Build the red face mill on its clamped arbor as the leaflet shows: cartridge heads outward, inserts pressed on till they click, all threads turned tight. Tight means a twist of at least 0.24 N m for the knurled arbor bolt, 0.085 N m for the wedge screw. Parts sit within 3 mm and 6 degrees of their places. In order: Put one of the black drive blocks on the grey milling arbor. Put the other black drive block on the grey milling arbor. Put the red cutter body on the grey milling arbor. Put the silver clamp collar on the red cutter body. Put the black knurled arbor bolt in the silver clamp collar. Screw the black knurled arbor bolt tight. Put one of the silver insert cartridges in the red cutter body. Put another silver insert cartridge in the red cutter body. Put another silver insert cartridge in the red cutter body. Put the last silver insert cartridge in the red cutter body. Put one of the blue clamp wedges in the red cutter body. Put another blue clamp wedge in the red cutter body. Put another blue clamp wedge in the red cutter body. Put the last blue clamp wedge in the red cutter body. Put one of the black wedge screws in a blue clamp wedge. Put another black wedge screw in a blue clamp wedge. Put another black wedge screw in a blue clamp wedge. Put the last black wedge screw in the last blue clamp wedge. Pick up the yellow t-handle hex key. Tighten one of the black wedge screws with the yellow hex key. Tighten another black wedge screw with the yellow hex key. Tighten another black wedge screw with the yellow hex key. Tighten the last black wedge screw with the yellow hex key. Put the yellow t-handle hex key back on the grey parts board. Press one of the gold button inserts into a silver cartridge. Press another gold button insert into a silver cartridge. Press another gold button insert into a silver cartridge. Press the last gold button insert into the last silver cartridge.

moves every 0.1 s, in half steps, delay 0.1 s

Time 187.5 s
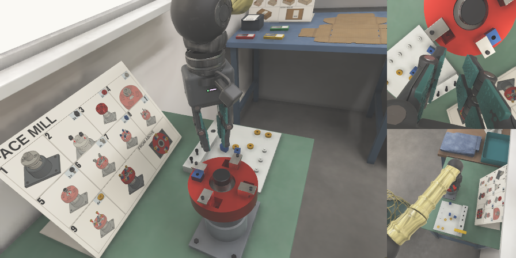C538 R502582350499600500406499466026e587507437

R551544580501418498500e545540580
R550546581500420498500e549542577
R549552577500424498500e549544571
R542560568500430500500e543544560
R529576547502450500500e526546541
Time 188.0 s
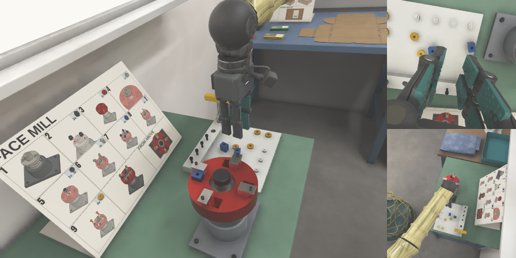C538 R515595372500600499455499411026e600518458

R516584525502472500500e507544521
R508576508500488498500
R502554501
R500526500
R500506500
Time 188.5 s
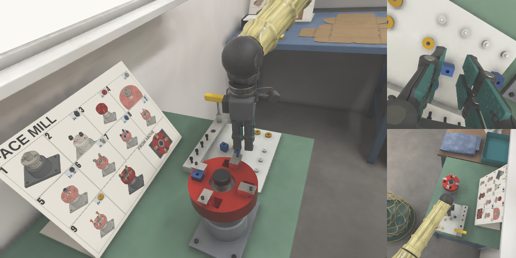C538 R518614377500600499473499404026e601526461

hold
hold
hold
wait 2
R500514498
R500528500502500501500
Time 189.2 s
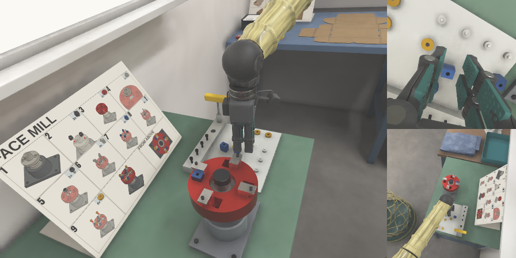C538 R518615377500600499473499404026e600527460

R502530500e493516497
R502520500e496514499
R500510500e498508500
hold
hold
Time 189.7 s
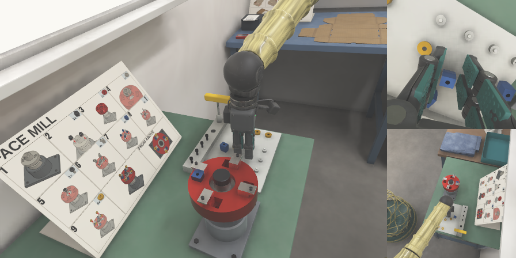C538 R518620377500600500473500404026e600529460

R502500500500500500474
hold
hold
hold
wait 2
R500472498
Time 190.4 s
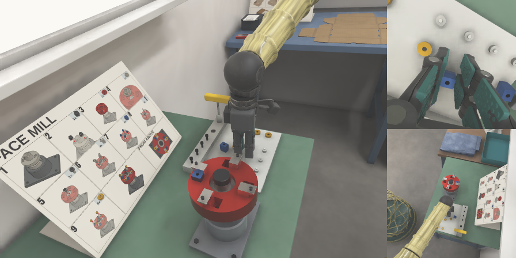C538 R519620377500600500473500404019e600529460

R500442498e508474500
R500414498e513464501
R500400498e514456499
R494392485e506450488
R492400465500502498500e492452475
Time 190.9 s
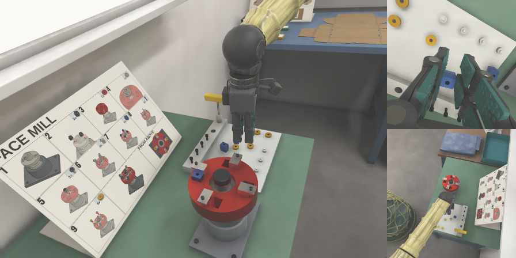C538 R518597376499600500473500404019e603519460

R483418436501506498500e472456457
R478440415502508500500e453464439
R473454402500508500500e447470430
R473460400500508500500e448474428
R473460400500510502500e449474423
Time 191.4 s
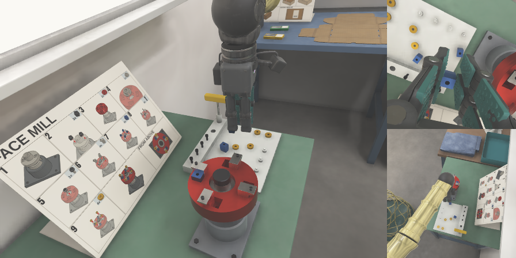C538 R512580354501600501466501406019e591509443

R474462397500510502500e453476423
R474462395498508500500e454478418
R474462397498508500500e458478415
R472464398500510502500e461480413
R475476401500510502500e464486414
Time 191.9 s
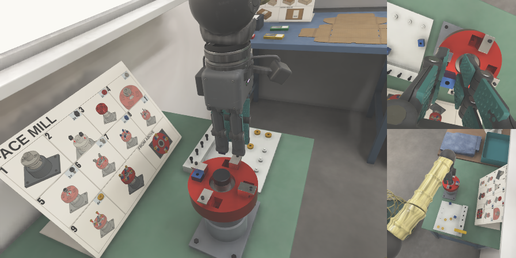C538 R506571328501600501459501409019e579503420

R480516421e466506434
R486556448498504500500e472524459
R493570477e480532484
R499556494e489526498
R502530500500500502500e497516507
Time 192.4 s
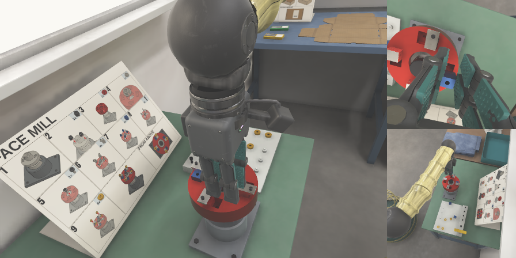C538 R502580313501600500454501411019e572508409

R502510501
hold
hold
R500500500
hold
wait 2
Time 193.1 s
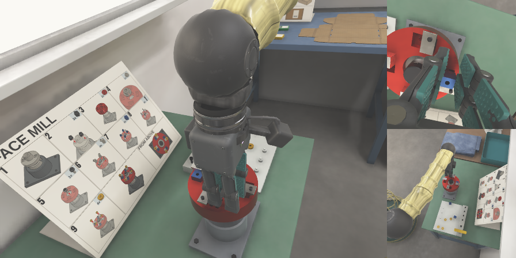C538 R502583313500600501454501411019e572508410

hold
R500500500
R497502503
R497504503
R499508502
R500510500
R500508500
R500508500
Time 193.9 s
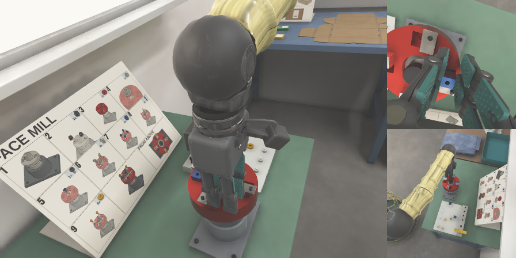C538 R501585313500600501454500411019e572509410

R500510500
R500510500
R500508500
R500508500
R500510500
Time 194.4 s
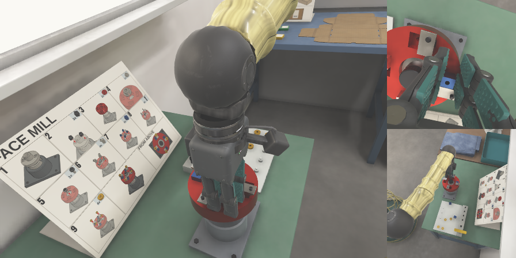C538 R501587313500600501454500411019e571510410

R500508500
hold
hold
R500500500
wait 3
R500500500500500500510
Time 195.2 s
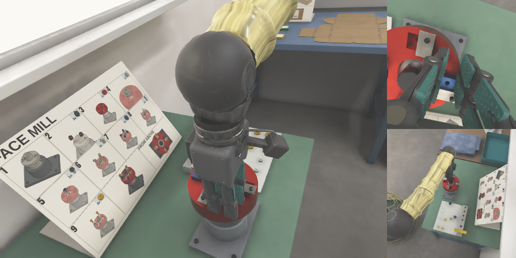C538 R501588313500600501454500411019e571510410

R500500500500500500507
hold
hold
hold
hold
R500468500
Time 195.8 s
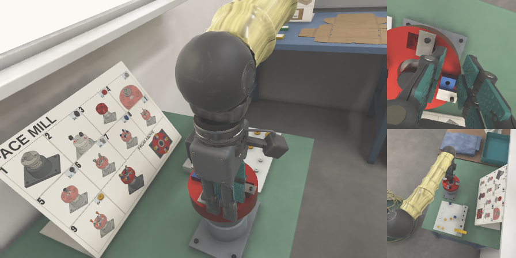C538 R501588313500600501454500411026e571510410

R502436500500502500500e510472500
R503410505500508500500e517460504
R505408519500518500500e523454511
R507434550500544500500e534456533
R514468579500570500500e541464554
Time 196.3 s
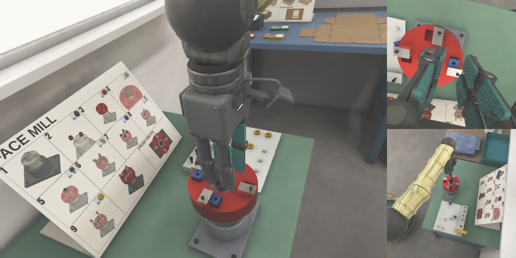C538 R502568318500600501439500420026e577500413

R518498594500582500500e546472565
R518514596500586500500e546478563
R518524594500586498500e545482561
R515532593500584498500e542488556
R514554579500570500500e531500546
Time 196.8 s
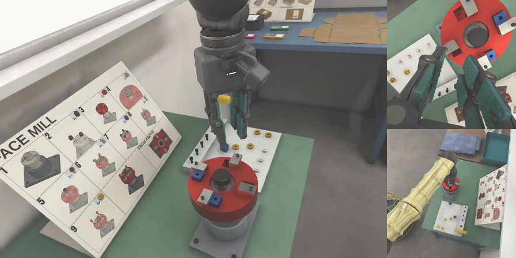C538 R507572345500600500401500488026e589494430

R512578559500554500500e514518536
R505594530502530500500e496528517
R500602510502510500500e482538504
R502602500e477542499
R500596500e477544499
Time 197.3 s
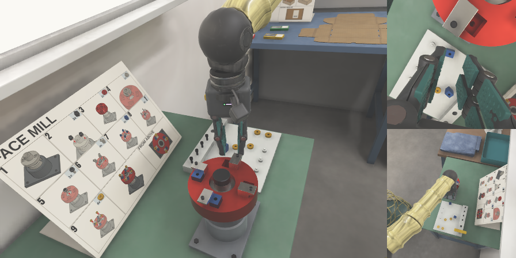C538 R508600353501600500401501515026e588502435

R500574500e481536498
R502556500e487526499
R501528498
hold
R500498500
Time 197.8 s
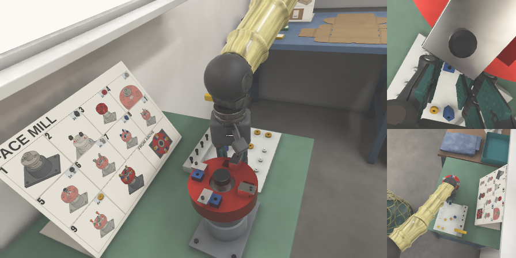C538 R508610353500600500401500514026e585508435

hold
hold
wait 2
R503494514
R504494528
R505514538
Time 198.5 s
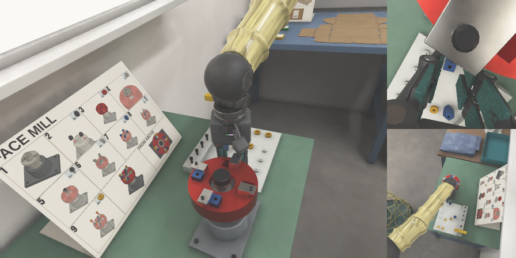C538 R509609356500600500401500514026e587508437

R505540538e508524525
R503552524e500532518
R502546508
R502526500
R500506498
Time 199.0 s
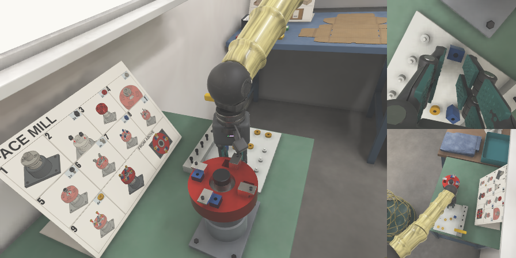C538 R509620361500600500401500514026e586513440

hold
R500500500500500500474
hold
hold
hold
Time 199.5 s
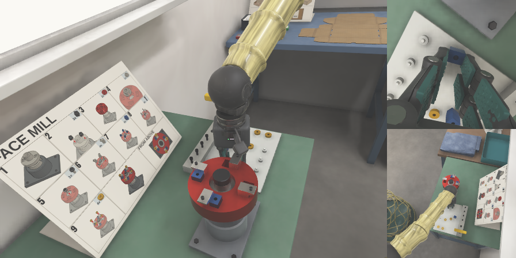C538 R509620361500600500401500514019e586513440

hold
hold
R500472500
R500442500
R500414498e520462506
R501402498e522462505
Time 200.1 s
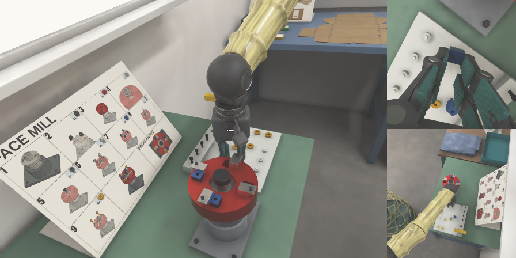C538 R509606361500600500401500514019e589508440

R500392500e525454502
R500392498e524452498
R501390487500504500500e521450491
R504396472500508500500e514452482
R508422445500516498500e500456463
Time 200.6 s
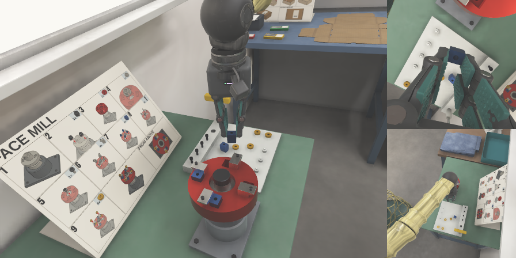C538 R510577357500600500402500519019e595495439

R511448415500524498500e485458444
R515470398502528500500e476462434
R516486394500530500500e474468430
R515514406498526500500e471484437
R512538427498520500500e472500451
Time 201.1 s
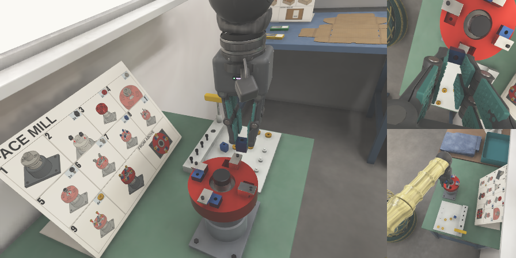C538 R514573333500600501409500541019e590485422

R505552460498512500500e475514473
R501550487e484518491
R502530500e492514502
hold
hold
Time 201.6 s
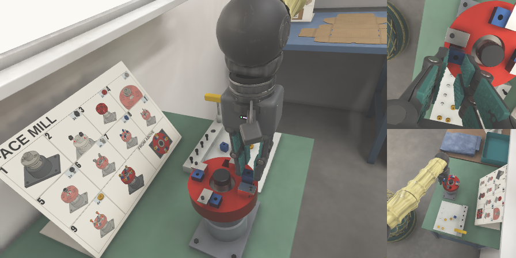C538 R515583328500600500411501546019e586488418

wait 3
R500500500
hold
hold
R500500498
R499502494
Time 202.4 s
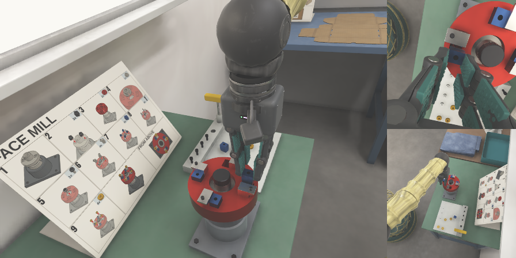C538 R515583328500600500411500546019e586488418

R497504495
R497508497
R500510498
R502510500
R502508500
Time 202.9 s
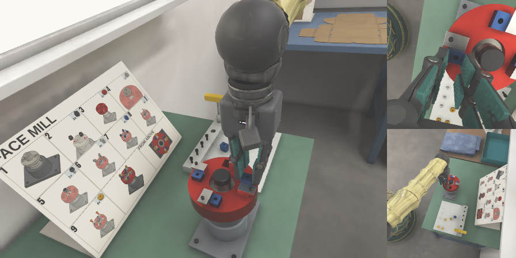C538 R514585327500600500411500546019e585489417

R500508500
R500510500
R500510500
R500508500
R501508498
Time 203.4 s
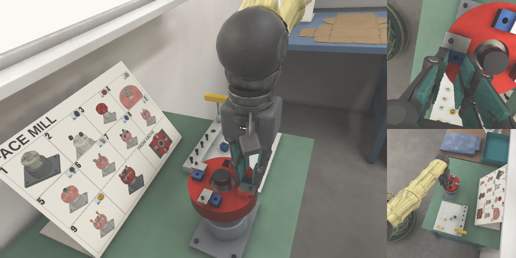C538 R514588327500600500411500546019e584490417

R501506498
R500504500
hold
hold
R500500500
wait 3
R500500500500500500510
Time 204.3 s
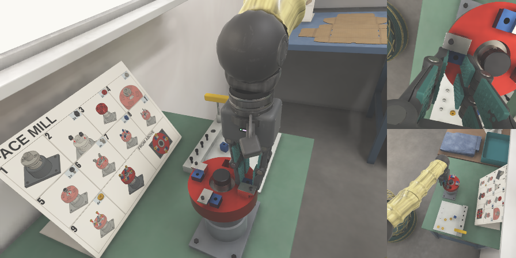C538 R514588327500600500411500546019e584490417

R500500500500500500507
hold
hold
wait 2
R500468498
R500436500
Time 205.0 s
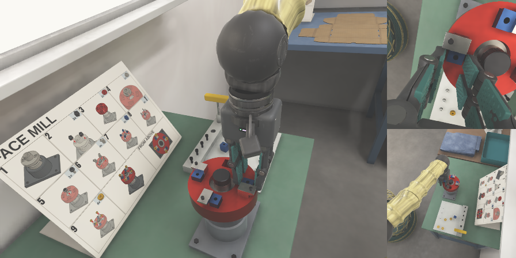C538 R514588327501600500411501546026e585489417

R500412508e524466507
R499414521502502500500e526472515
R489456552500508500500e526490531
R482510580500512500500e521512546
R481544595500512498500e514526552
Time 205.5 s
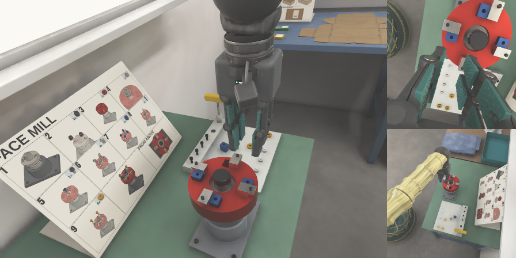C538 R513571335500600500413500549026e592484424

R482556592500512498500e512530551
R483560588502512500500e511530547
R483560586502512501500e510530543
R483558586500512502500e510532543
R483558588500512500500e510536543
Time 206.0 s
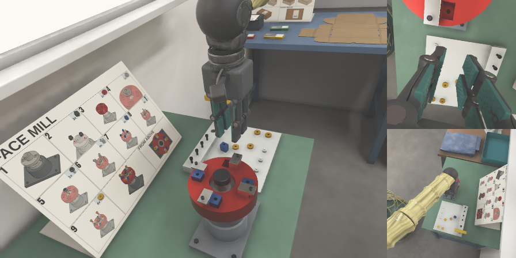C538 R507586360500600500419500559026e594493437

R483558586500510500500
R483562584500510500500
R487570567502510501500e500538527
R492580545502506501500
R497572521
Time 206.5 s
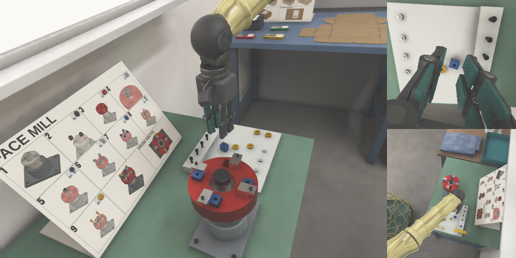C538 R503604381501600500425500566026e595504445

R497554507500502500500
R500526498
hold
hold
hold
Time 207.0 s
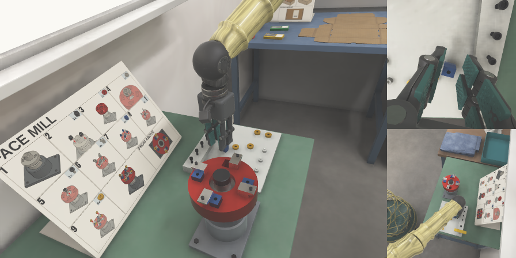C538 R503614383501600500426501567026e593507445

hold
hold
hold
R511488510
R519480520e523492521
R525498527500498502500e527500529
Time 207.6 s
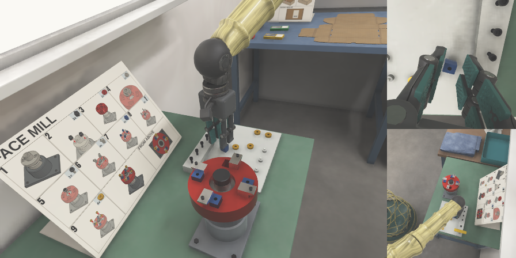C538 R505611386500600500426500567026e596505447

R527528529e520510526
R517542519e506516515
R505540505e495516503
R500524500e494512499
hold
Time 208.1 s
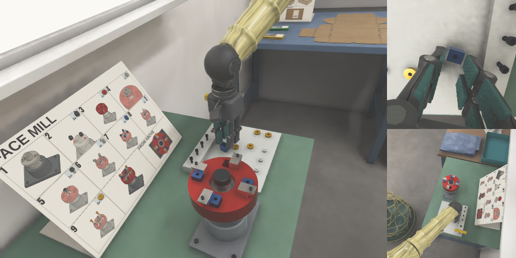C538 R508620389500600500425500566026e597509451

hold
R501498498500500500474
hold
hold
R500500500
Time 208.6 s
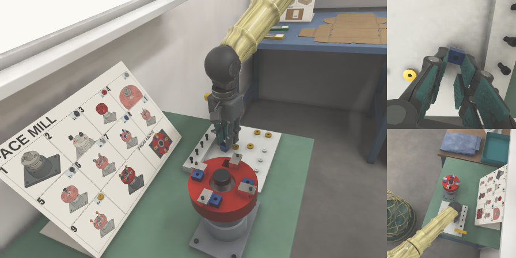C538 R508620389500600500425500566019e597509451

hold
hold
R499474494500496500500
R497448486500486500500
R493430461500458500500e499478488
R489426435500432500500e487486478
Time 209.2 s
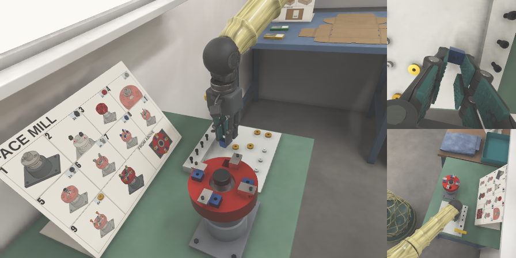C538 R508610385500600500416500554019e598505449

R484422424502420500500e481486472
R484420422500416500500e478486468
R485422419500416500500e478488466
R486422421500416500500e477490464
R486422421500416500500e474490461
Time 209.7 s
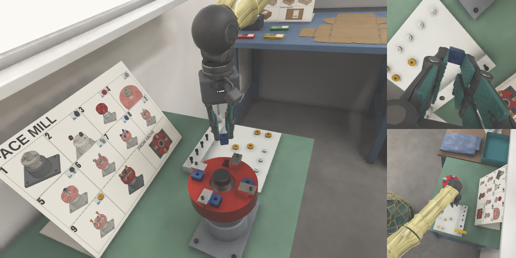C538 R504589364500600500402500479019e592501440

R485422419500416500500e474490459
R485424419500416500500e471492455
R484434424500418498500e471496453
R487480437500430500500e469512462
R491532453500448500500
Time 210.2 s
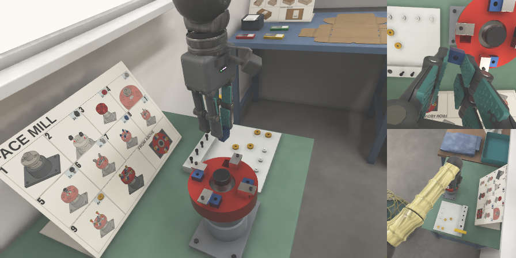C538 R500574342500600500448500415019e585500429

R494558475500472500500
R498554492
R502532500
hold
hold
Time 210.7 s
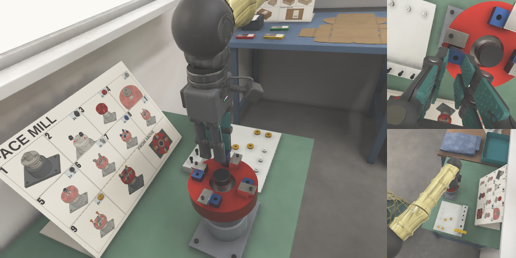C538 R499583340500600500455500411019e581505427

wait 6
R504500499
R506502499
R506504499e502508508
R504506499
R502510500
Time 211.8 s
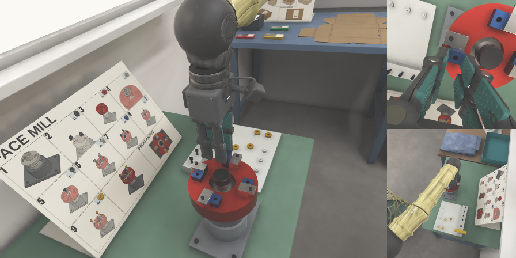C538 R500584340500600500455500411019e581506428

R500510500
R500508500
R500508500
R502510500
R501510498
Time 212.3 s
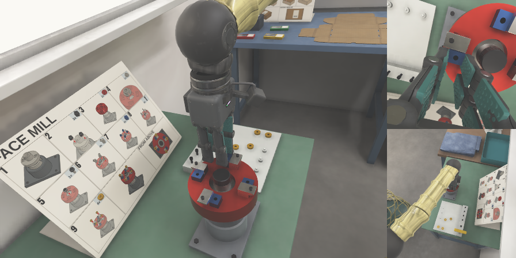C538 R500586340500600500455500411019e581507428

R500508500
R500508500
R500506500
hold
hold
R500504500500500500510
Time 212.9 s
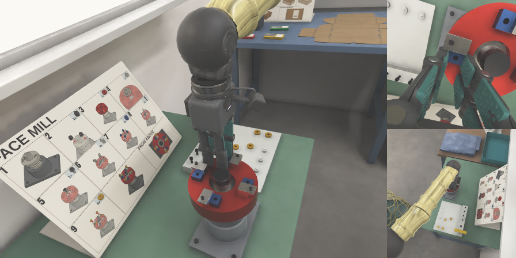C538 R500588340500600500455500411019e581508427

R500504500500500500507
hold
hold
hold
hold
R502468500
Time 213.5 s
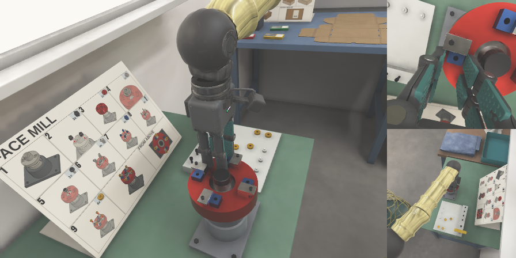C538 R500588340500600500455500411026e581508428

R500434500e513474501
R496412507500508500500e515468501
R488418519500522500500e516464498
R474478537500542500500e509484502
R465544551500558500500e498514509
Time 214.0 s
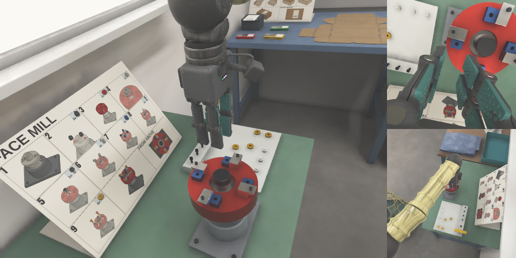C538 R498572345500600500440500420026e584501428

R458582559500564500500e493530512
R462586558500562500493e492532510
R465586553500560502500e489534507
R465584551500558502500e489534505
R465584551500558500500e488536503
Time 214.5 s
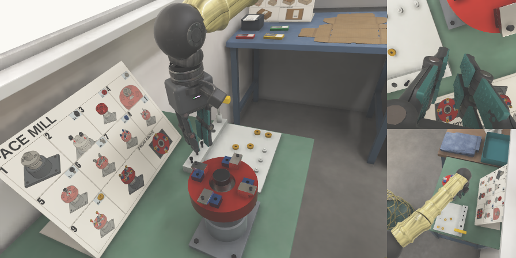C538 R488593359500600500408500462019e581510430

R470580548500552500500e488534501
R481566531500534502500e490528500
R493550512502516501500e492524500
R499528502
R500510500
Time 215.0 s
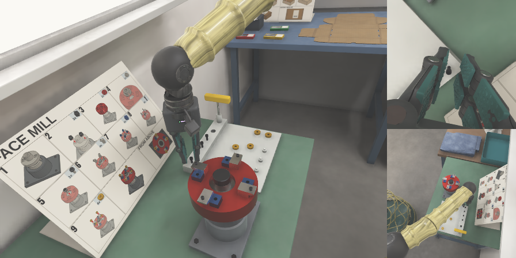C538 R482611367500600500400500494019e578517430

R500500500
hold
hold
hold
hold
R500512500
